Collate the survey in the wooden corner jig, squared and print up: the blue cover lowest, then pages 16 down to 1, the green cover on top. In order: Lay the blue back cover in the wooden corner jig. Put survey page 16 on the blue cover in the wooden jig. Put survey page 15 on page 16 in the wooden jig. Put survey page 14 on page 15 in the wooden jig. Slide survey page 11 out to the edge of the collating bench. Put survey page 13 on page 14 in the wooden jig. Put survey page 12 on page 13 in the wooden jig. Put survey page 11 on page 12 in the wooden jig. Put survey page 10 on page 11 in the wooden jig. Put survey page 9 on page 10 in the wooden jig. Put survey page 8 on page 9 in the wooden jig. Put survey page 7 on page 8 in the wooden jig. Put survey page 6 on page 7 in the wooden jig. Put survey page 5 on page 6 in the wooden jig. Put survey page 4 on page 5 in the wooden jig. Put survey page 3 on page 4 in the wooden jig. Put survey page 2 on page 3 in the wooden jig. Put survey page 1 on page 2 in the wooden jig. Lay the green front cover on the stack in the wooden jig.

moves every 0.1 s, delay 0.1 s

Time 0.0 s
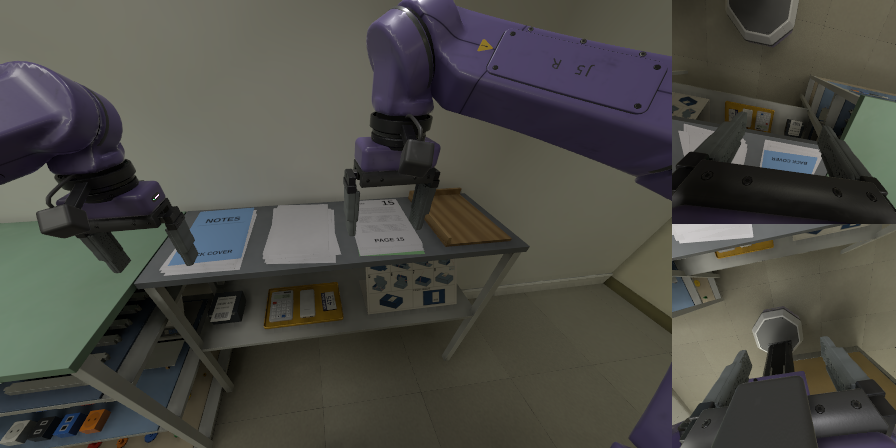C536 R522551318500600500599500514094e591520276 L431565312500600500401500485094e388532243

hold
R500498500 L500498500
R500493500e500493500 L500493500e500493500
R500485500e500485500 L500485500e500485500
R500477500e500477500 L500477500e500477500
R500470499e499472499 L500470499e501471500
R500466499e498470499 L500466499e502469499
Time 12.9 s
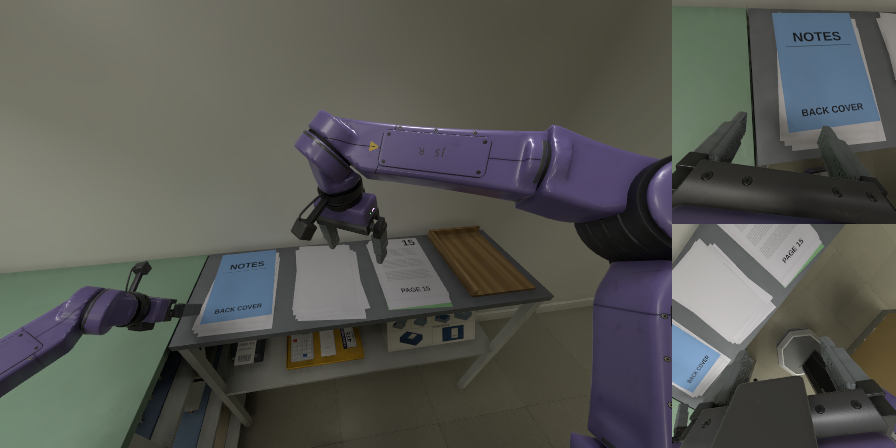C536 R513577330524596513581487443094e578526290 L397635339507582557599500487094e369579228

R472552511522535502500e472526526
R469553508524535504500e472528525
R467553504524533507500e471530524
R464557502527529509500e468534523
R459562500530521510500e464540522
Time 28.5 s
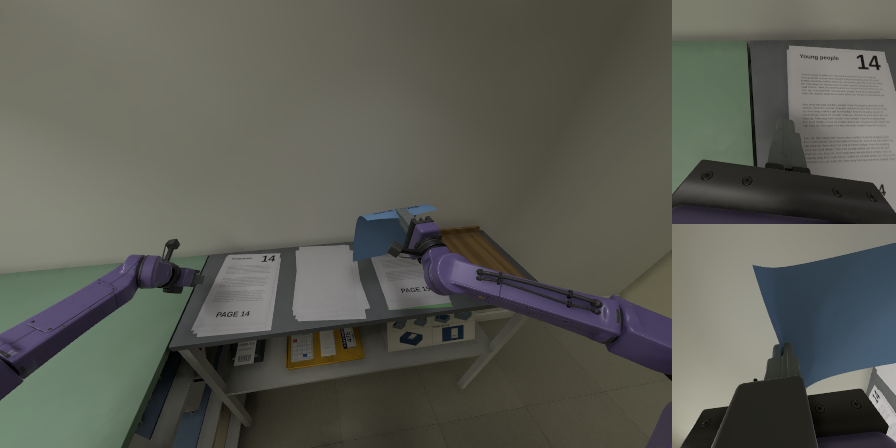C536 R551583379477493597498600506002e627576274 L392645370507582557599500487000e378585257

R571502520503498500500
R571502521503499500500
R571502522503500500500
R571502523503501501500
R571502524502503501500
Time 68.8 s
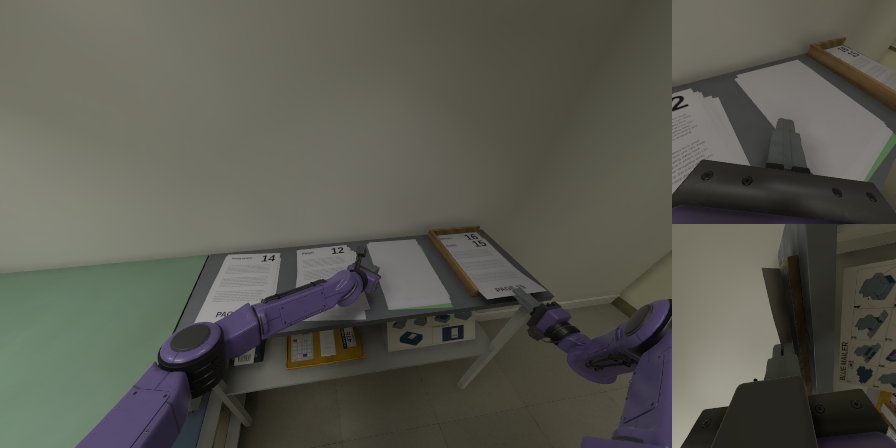C536 R649649362483507598502600493002e621574284 L538644379555546570579500439000e443600291

hold
R499500501
R497500509
R494500518
R492500525
R492500527
R492500523
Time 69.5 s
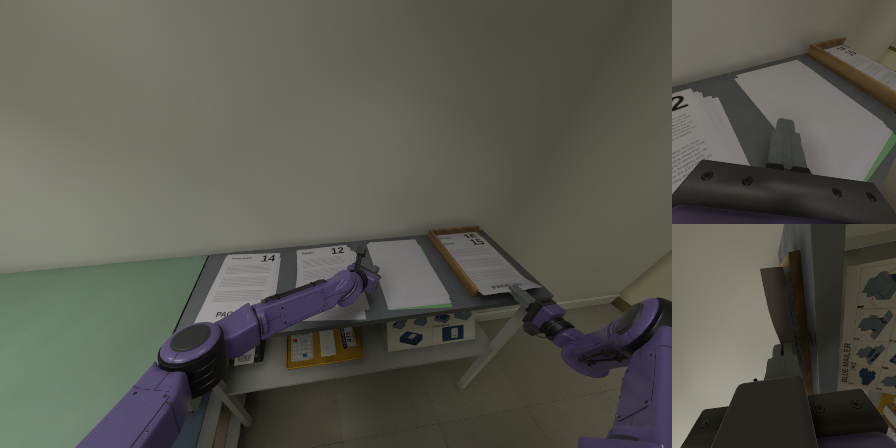C536 R648649366482507598502600494002e619576286 L538644379554546570579500439000e443600291

R492499518500499500500
R494499512
R496499508
R498500505
R500500502500501500511
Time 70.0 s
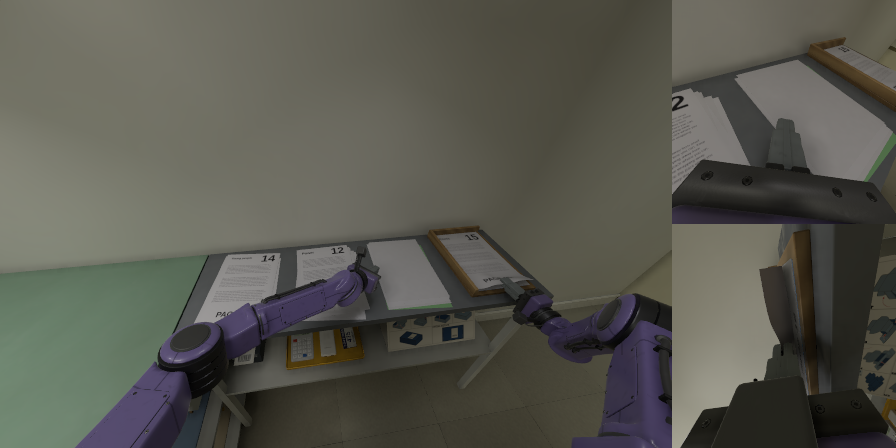C536 R645649373482507598502600493002e617577288 L538644379554546570579500439000e443600291

hold
hold
hold
hold
R501500497
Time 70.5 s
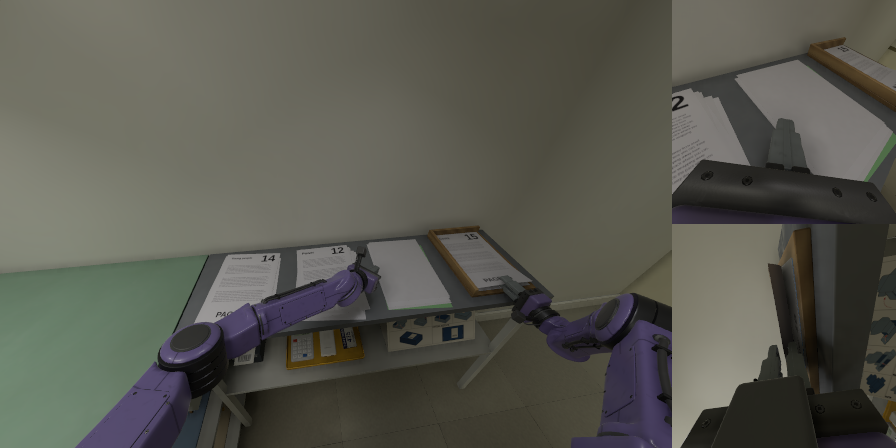C536 R645649373482507598502600493013e616577289 L538644379555546570579500439000e443600291

R501500494
R501500491
R501500489
R501500489
R501499488
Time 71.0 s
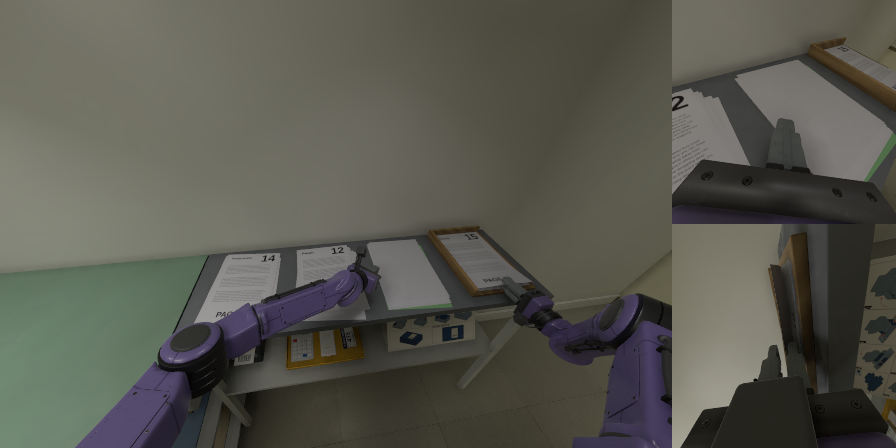C536 R646649371482507598502600493013e617577288 L538644379555546570579500439000e443600291

R502499483e508495491
R503499478e510493488
R503500481
R501499488
hold
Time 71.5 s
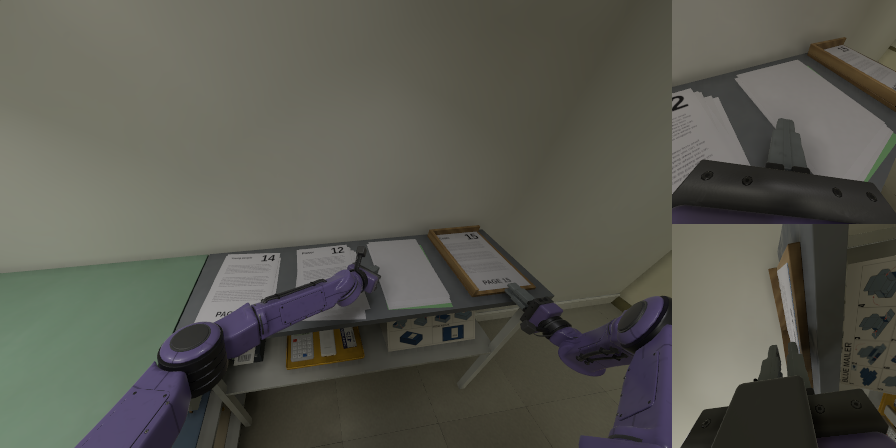C536 R647649365483507598502600493013e620574285 L538644379555546570579500439000e443600291

hold
hold
hold
R488499486499499500500 L479498492499497502500
R474498474498499501503 L457496484497495503500
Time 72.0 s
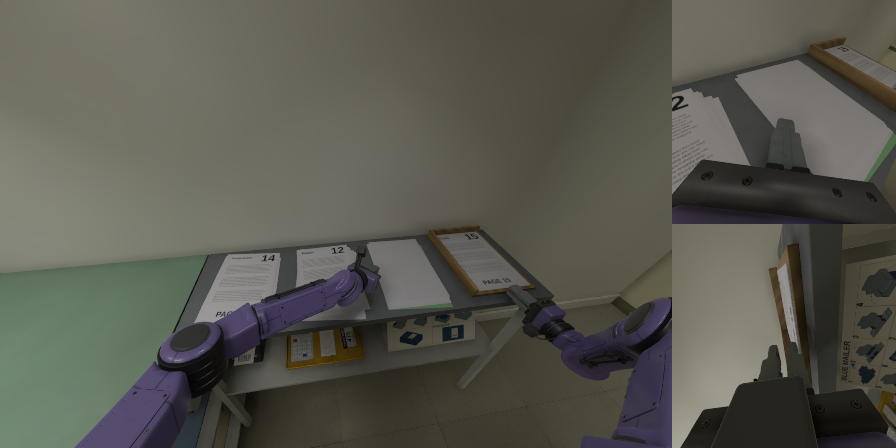C536 R647649363482507598502600493013e620574284 L538644379555546570579500439000e443600291

R456497468497500501500 L438494478495493504500
R442496471497500501504 L430493475494492504500
R433496476497500501500 L428494474494492504500
R431498480496499501504 L428495475493492504500
R430499482496499501500 L429496475493492504500
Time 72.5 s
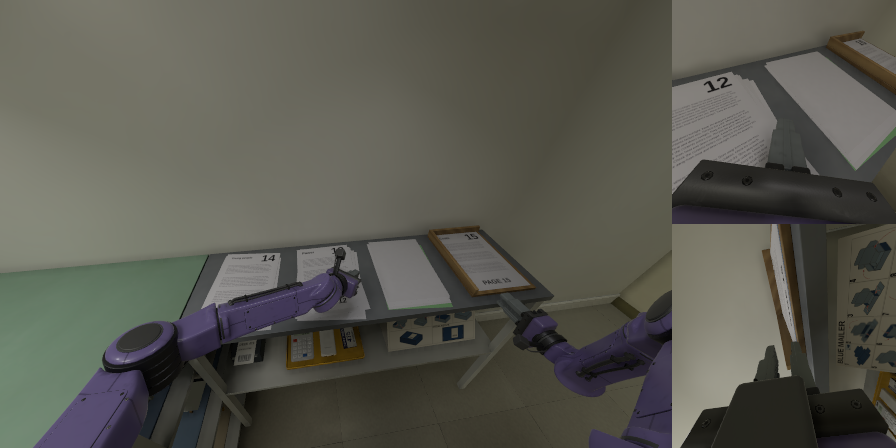C536 R631648354482510598501599490020e620563283 L518642372546552572584500446000e423597289

R429499483496499501505 L429496475493492504500
R428499483 L428497475493492503500
R427499484497499501504e497493501 L427497475493492503500
R427500485497499501500 L427499476493492503500e451485466
R428500486497499501505 L427500477493492504500e454486463
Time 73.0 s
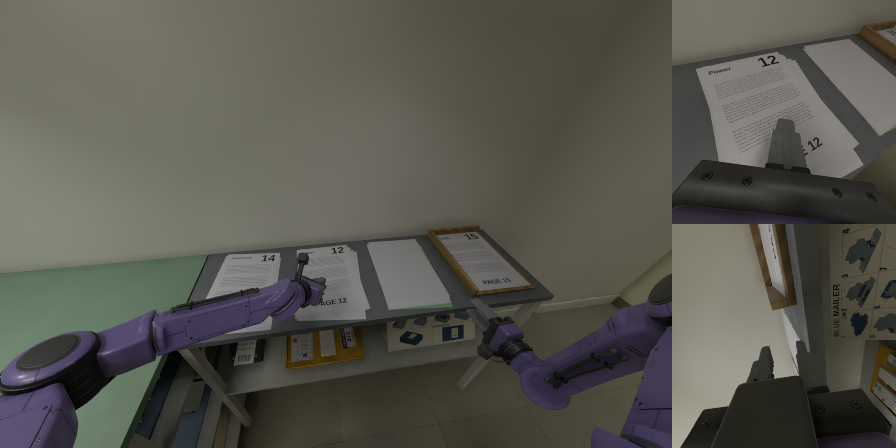C536 R604648348482514597499599485033e617557284 L490640363536560571589500455000e400590281

R428501486497498500500 L427502477493492504500e457488460
R428501487498498500504 L427502477492491503500
R428502487498498500500 L426503478492491503500
R428503488499498501505 L426503479492492502500
R428503489499497501500 L426505479492492502500
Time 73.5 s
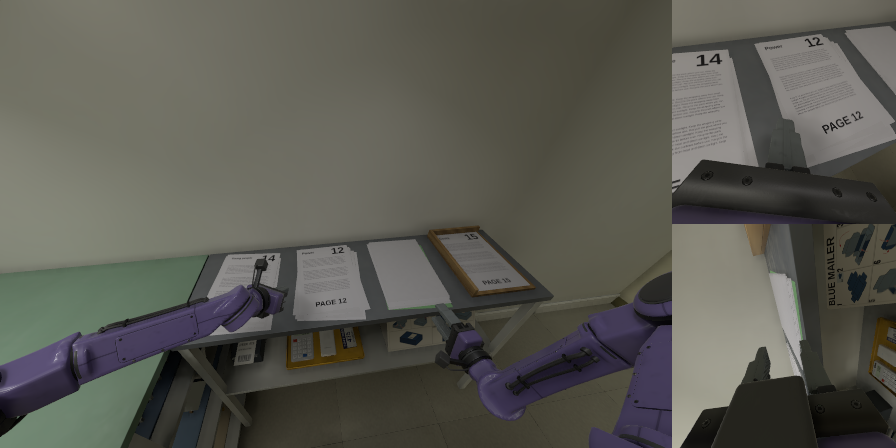C536 R576649343481517597499598482042e617561286 L462641354526568569594500465000e384585266

R428504490500497500505 L426506479492492502500
R427505490500497500500 L426507480493492502500
R427506490500497500505 L426508481493491502500
R427506490499497500500 L426509481492491502500
R427506489498497499504 L427509482492492502500
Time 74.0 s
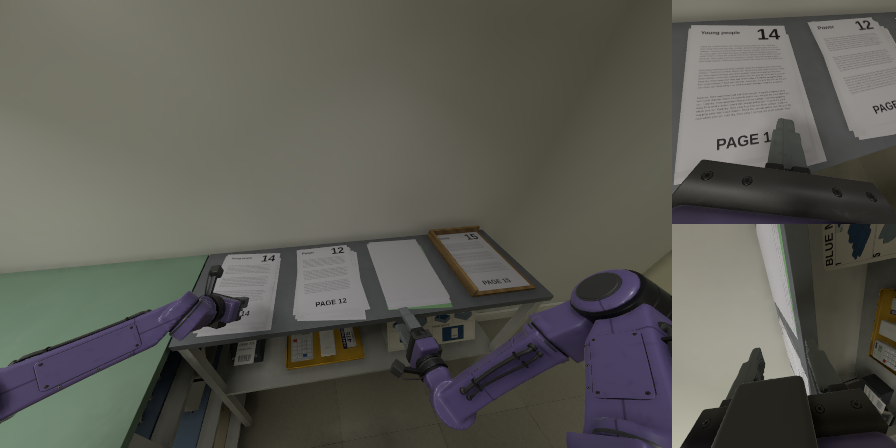C536 R548650339478517596500598482057e608573296 L433643347517575564597500475000e373581248

R428507488497498499500 L427512482492492502500
R428508487496498499505 L431514484493492501500
R428508487495498498500 L447517488494494501500
R428508486494498498505 L465519494
R428508486493498497500 L483515498498498501500
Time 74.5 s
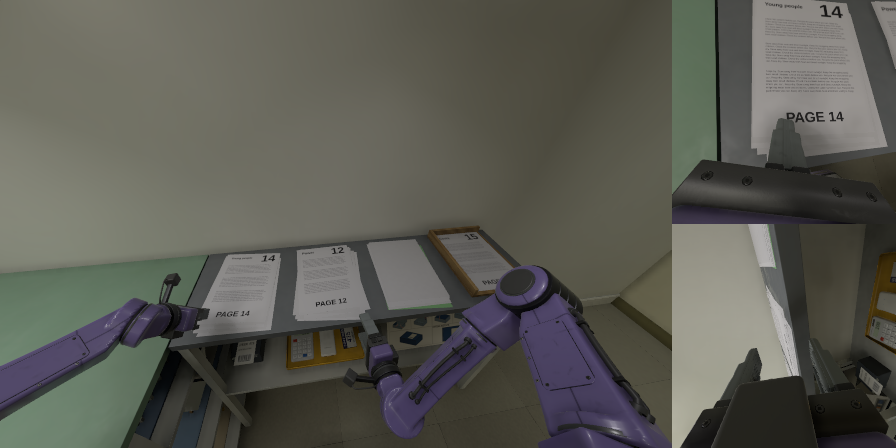C536 R520653335476521595502598479066e588583308 L407648340509581558599500485000e370579235

R429509485492499497504
R429509484491499497500
R429509483489499497504
R429509483489499496500e452522496
R429509485488498496505
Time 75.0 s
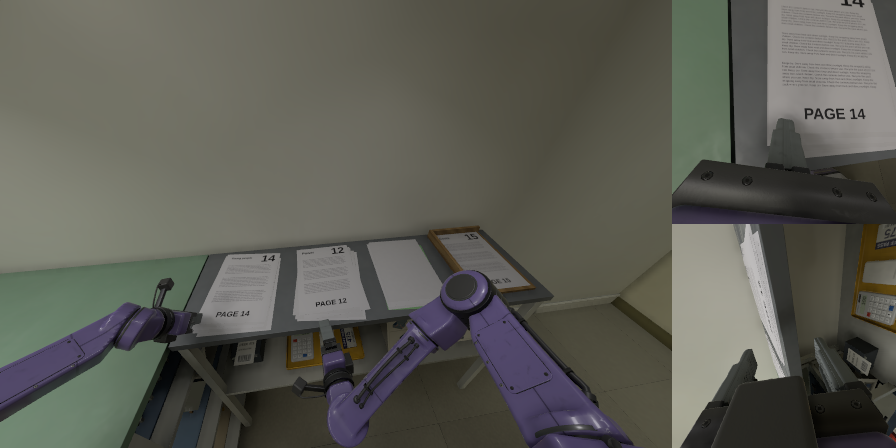C536 R492657330476531592506595469079e566590311 L402651340507582557599500487000e370580234

R430510487488498496500
R430510490488498496504
R430510496489499496500
R432510504490499497503
R439509520492499498500e465522481
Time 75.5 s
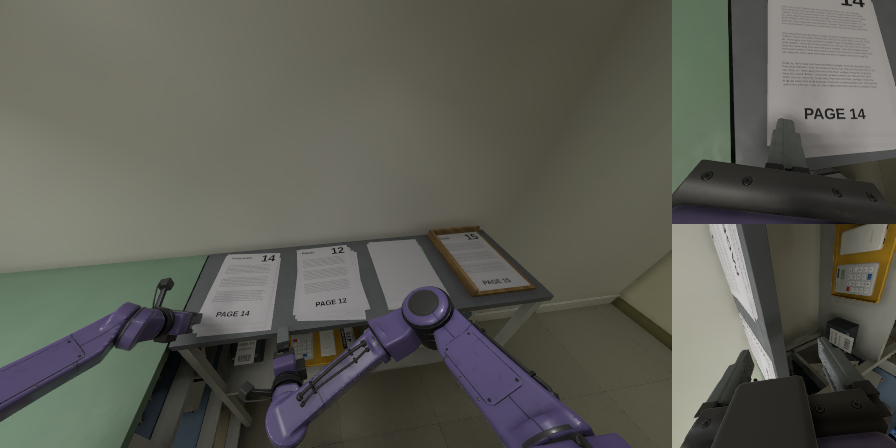C536 R465660326477546586512589455088e547598307 L402651340507582557599501487000e369580234

R450509534494499499500
R465507539
R478505536
R489502524
hold
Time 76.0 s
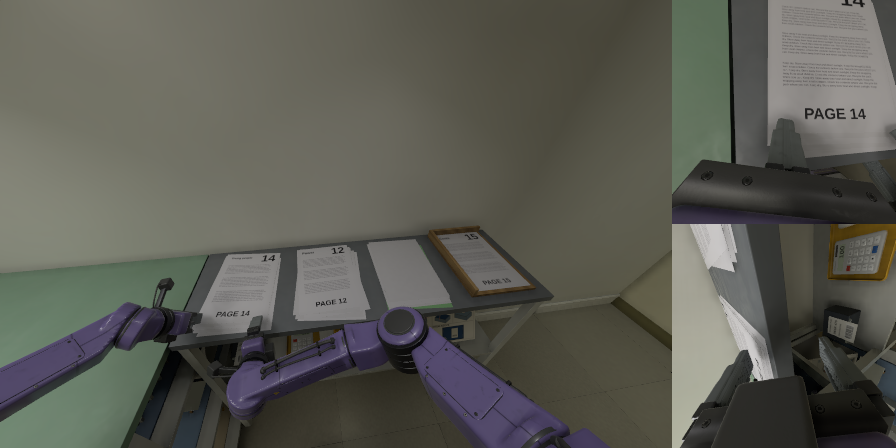C536 R446664336478553582514585448091e536605301 L402651340507582557599501487000e370580234

R499500506
hold
hold
R501500501
hold
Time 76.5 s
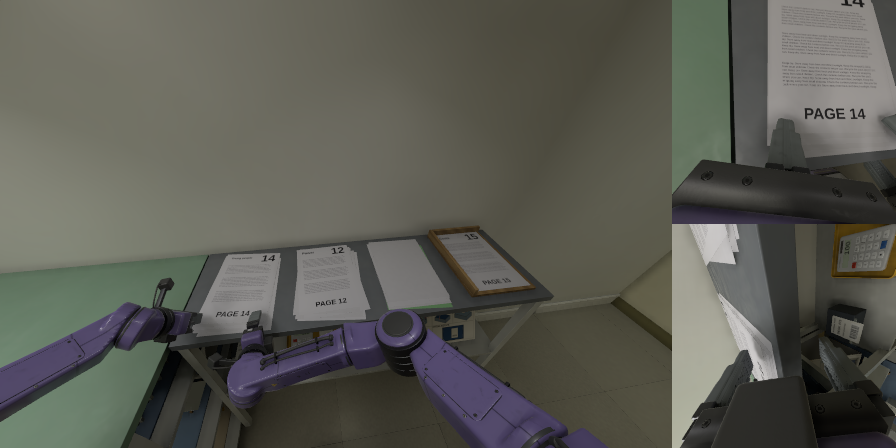C536 R445664339478553582514585449091e535605300 L402651340507582557599500487000e370580234

hold
R501504500501500500500 L500505500
R501508500502500500500 L499511500
R501511500 L499516500
R501510501 L500518500e501506503
L500514500e501508502
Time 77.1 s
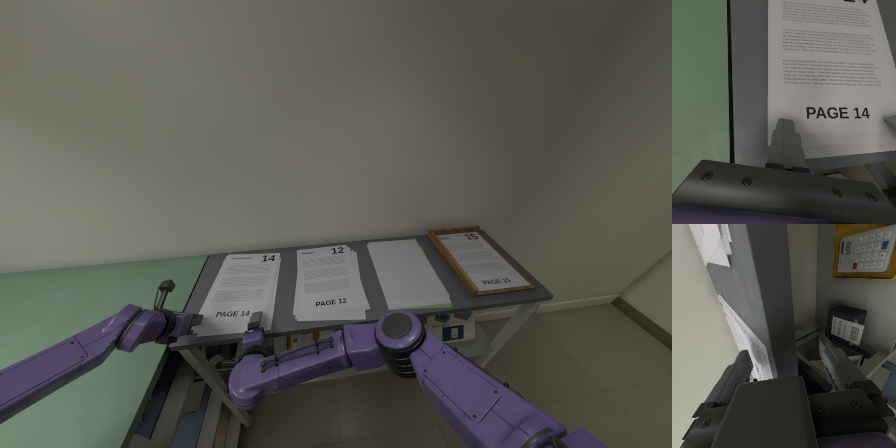C536 R445666339478552582514585450091e535606300 L402654340507582557599501487000e370580235

R503503500 Le500504500
R514502502
R527502506
R539502509
R543502510e540497515
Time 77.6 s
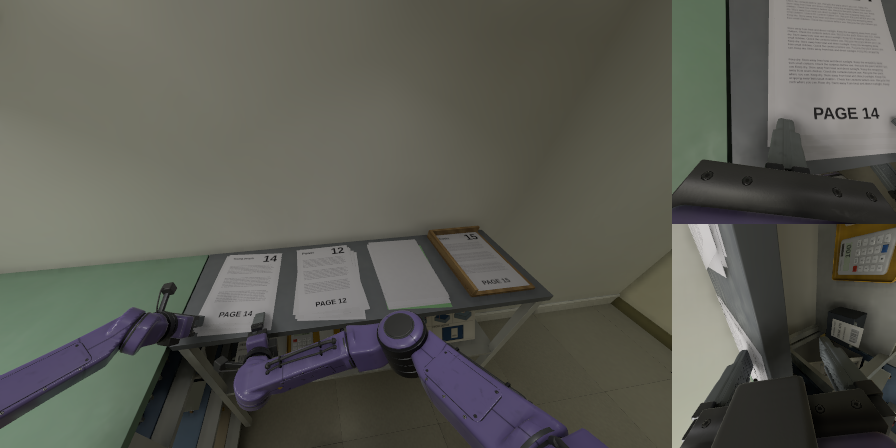C536 R448667340477551583514586451091e537606302 L402655341507581558599501487000e370582236

R533502508e530499510
R518501504e517499505 L500507499
R505497502 L500499499
R498494501 L499491503
R490494501 L498488520
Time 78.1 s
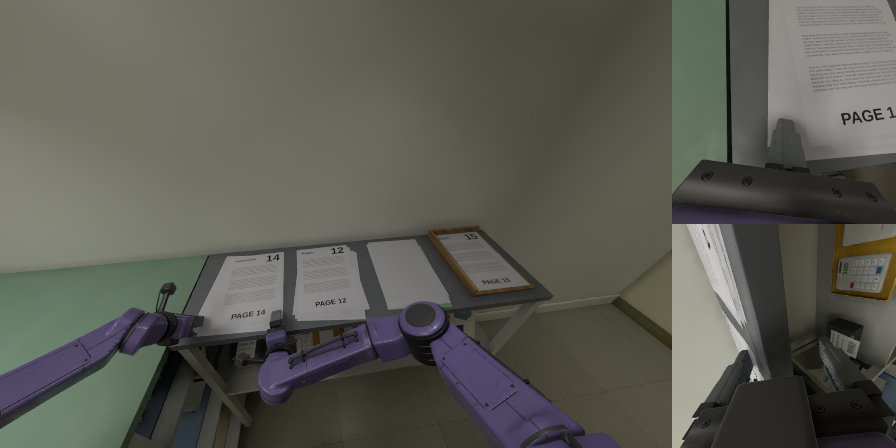C536 R459667342477552583514586450091e547605305 L402655340507581558599501487000e369582235

R481495500 L497487541
R473497499 L496491556
R469499499 L495495564
R467500499 L494499567
R467501499 L494500566
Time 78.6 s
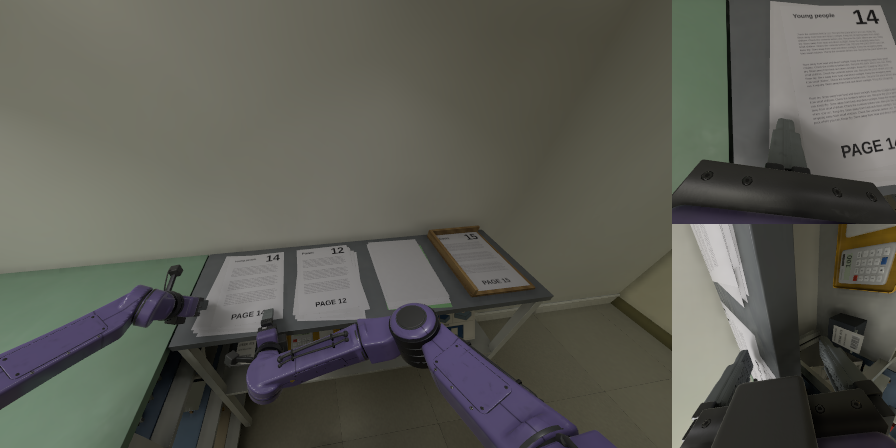C536 R452665342478552583514586450091e541605303 L401652354507582556599500487000e373581247

R467500498 L496501556e526510545
R469500498 L497501542
R477501499 L499504525
R486503499 L499506513
R495505499 L499511505
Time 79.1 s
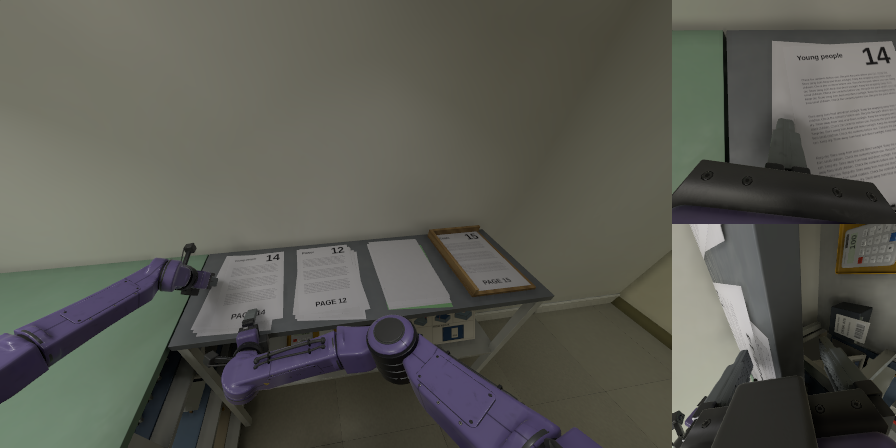C536 R440665341478552583514586450091e530606297 L399652374507582556599500487000e382584264

R499506500 L500514502
R500505500 L501512501
R501503499 L500508500
R504502492
R508502484
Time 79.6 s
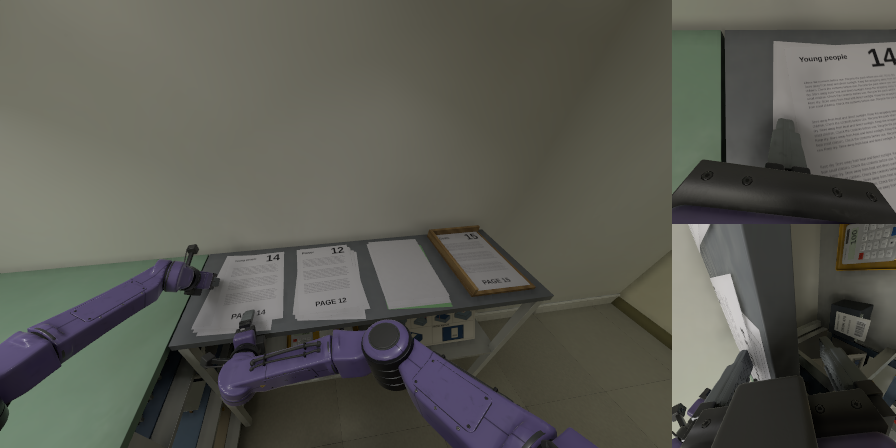C536 R438667342478551583514586451092e528607296 L399655376507582557599501487000e383586266

R513503475
R516504469e512500506 L500508500
R518504465
R518504466
R515504472
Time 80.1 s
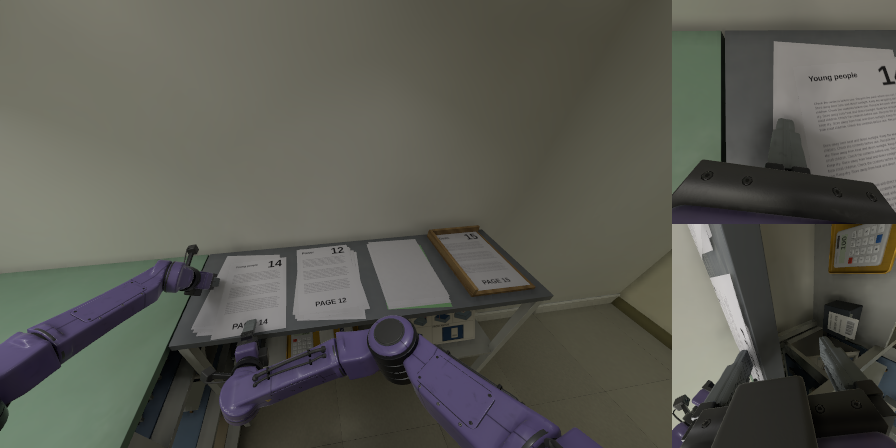C536 R442667333477551583513586451092e531607299 L399655376507581558599501487000e383586266

R511504480
hold
R502501497500501500500 L500507500
R499493502507501502500 L500499500
R498485505514502504494 L499490499
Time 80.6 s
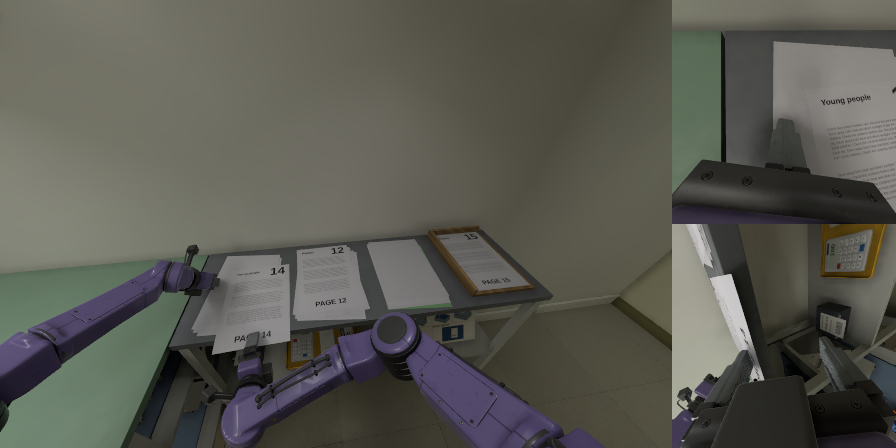C536 R446667325477551583514586451091e533606300 L399655376507581558599501487000e383586266

R498477507520503505500 L493482497
R498474506523504506465e483496492 L486475494
R498476506525504506500e484505488 L481474491
R498481505524504506500e486512485 L479476491
R498488504518502504500e490511488 L485483494
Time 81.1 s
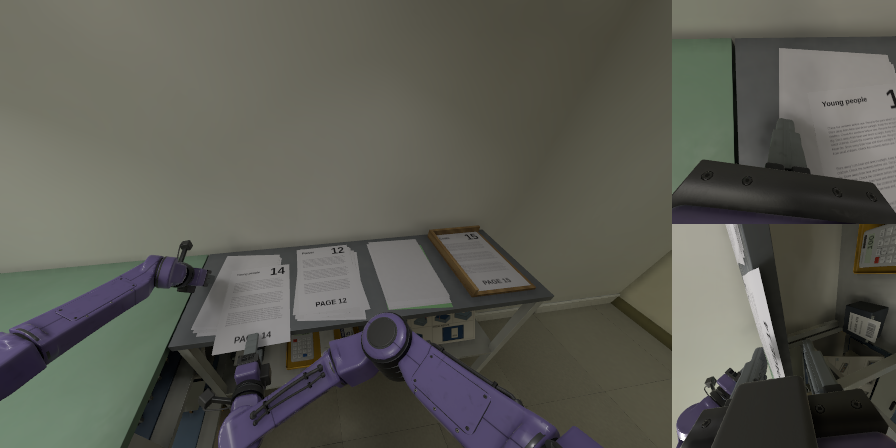C536 R446660327478528593507596472050e528604297 L396649374507582557599501487000e381583263

L491491497
hold
R500499500502500500460 L499498499
R500500499501500500460
R500500499500500500468
